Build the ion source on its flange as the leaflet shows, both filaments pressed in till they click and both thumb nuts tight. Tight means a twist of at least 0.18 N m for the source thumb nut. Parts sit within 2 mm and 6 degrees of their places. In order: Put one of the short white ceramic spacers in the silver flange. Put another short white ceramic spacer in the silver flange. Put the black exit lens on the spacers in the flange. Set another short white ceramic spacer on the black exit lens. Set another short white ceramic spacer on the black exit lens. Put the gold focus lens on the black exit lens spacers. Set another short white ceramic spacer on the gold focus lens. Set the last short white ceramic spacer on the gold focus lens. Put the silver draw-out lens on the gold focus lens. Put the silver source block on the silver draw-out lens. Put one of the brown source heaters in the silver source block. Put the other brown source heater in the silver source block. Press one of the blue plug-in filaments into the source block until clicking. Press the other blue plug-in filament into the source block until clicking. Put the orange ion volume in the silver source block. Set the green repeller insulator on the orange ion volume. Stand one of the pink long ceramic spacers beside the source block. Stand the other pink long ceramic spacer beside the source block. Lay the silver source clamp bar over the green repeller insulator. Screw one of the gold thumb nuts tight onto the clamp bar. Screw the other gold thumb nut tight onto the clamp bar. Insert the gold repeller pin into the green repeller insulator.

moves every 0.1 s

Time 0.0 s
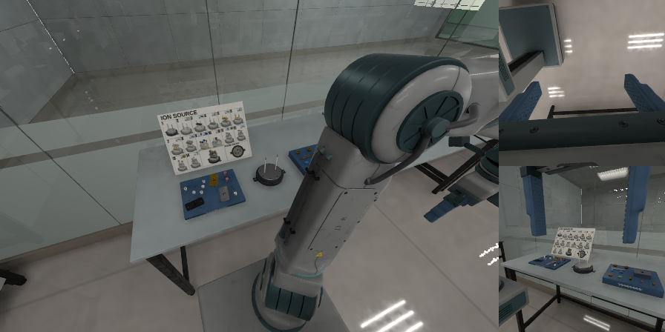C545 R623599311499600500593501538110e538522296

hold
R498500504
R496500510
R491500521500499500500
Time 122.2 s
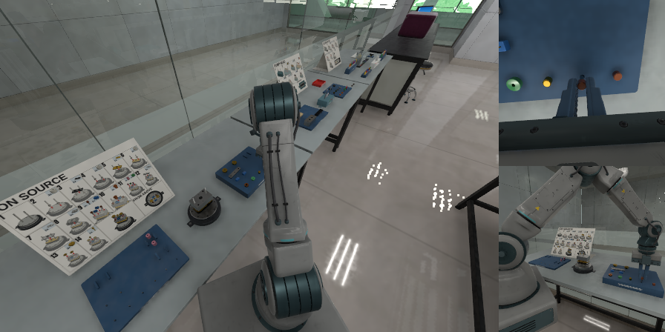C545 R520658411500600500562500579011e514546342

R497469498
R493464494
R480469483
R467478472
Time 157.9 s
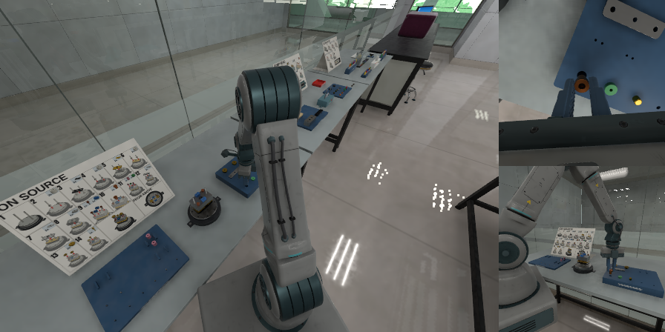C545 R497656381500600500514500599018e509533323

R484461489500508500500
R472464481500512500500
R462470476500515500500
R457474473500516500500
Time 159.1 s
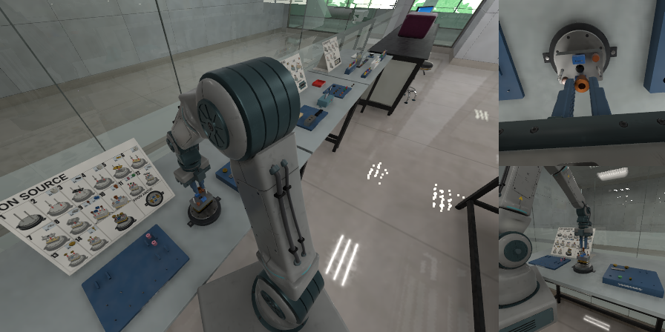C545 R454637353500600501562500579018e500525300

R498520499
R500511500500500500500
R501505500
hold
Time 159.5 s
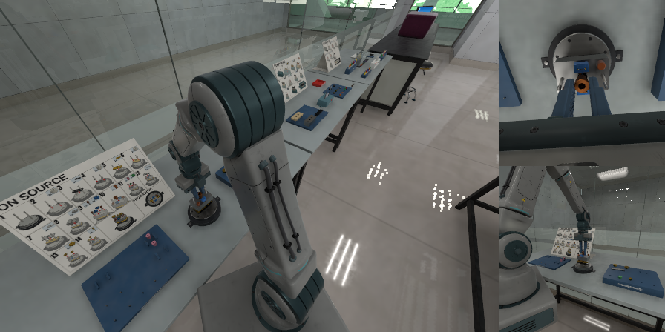C545 R453643353500600500562500579018e498527303

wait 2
R500500500
hold
R500502500
R499504501
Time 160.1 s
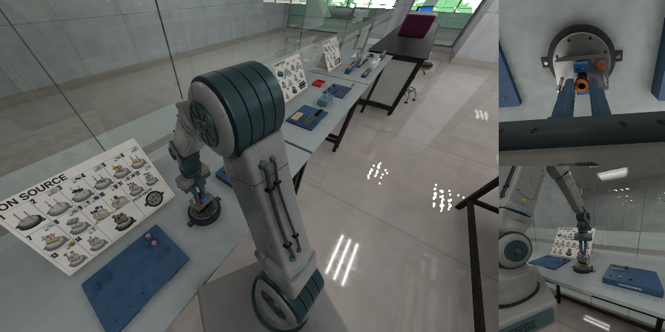C545 R453643353500600500562500579018e497527303

R500506501
R500506501
R500506500
R500506500
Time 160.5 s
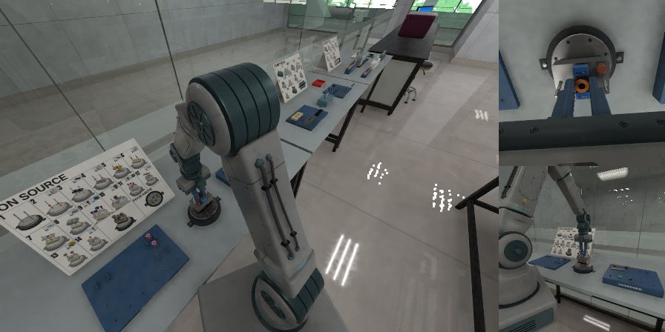C545 R453646353500600500562500579018e496528304

R500506499
R500505500
R500504500
hold
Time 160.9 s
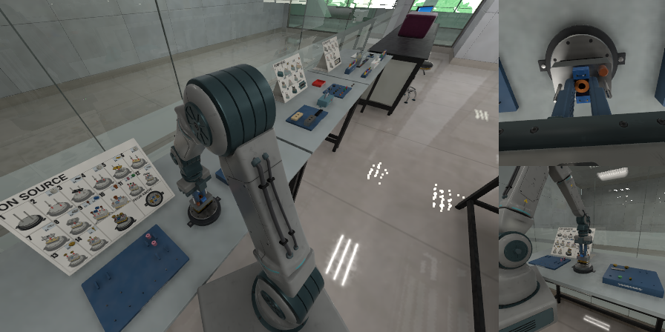C545 R453648353500600500562500579018e495528305

hold
R500500500
hold
hold
hold
R500500500500500500514
R500500500500500500505
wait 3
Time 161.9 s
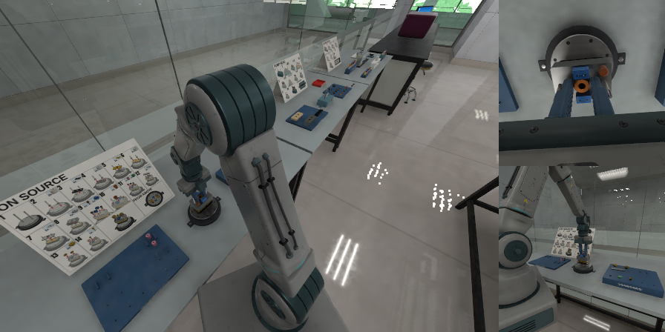C545 R453648353500600500562500579023e495528305

hold
hold
R500495500
R501487500
R502474501
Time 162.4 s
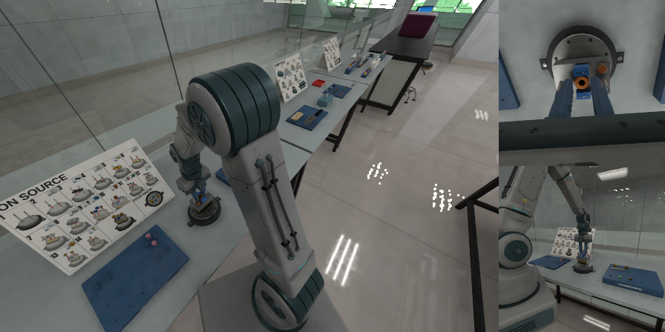C545 R453644353500600500562500579023e497528304

R505464503
R518468513500496500500
R533479524500492500500
R542492531499490499500
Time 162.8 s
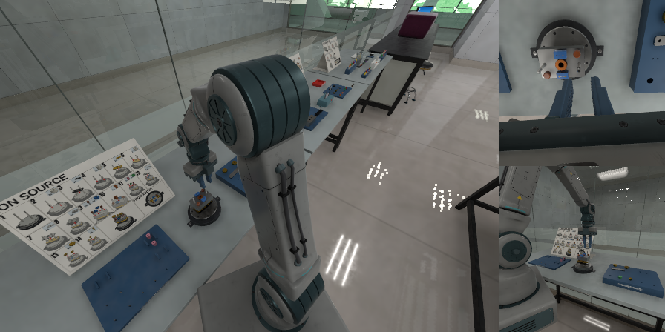C545 R463633360499600500556500583023e504524300

R545501532499488499513
R545508532500487499500
R544511532501486500500
R544513532500486500500
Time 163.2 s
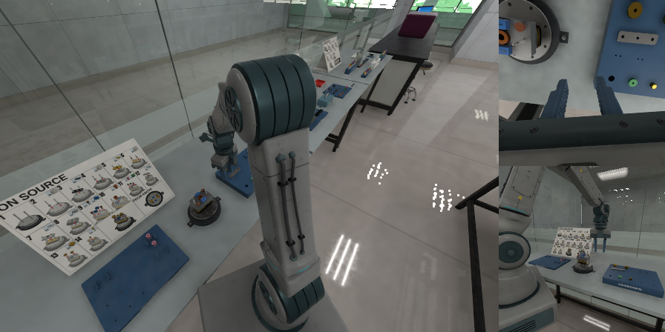C545 R481636374500600500538500592036e508525306

R544515532500486500500
R543516532500487499500
R542516531501487499500
R537520526501489500500
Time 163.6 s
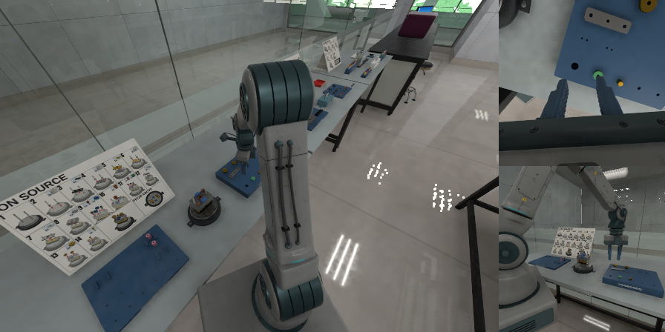C545 R499643387500600500520500598036e511530317

R529524521500491500500
R516523512
R506518505
R501510500501500500500
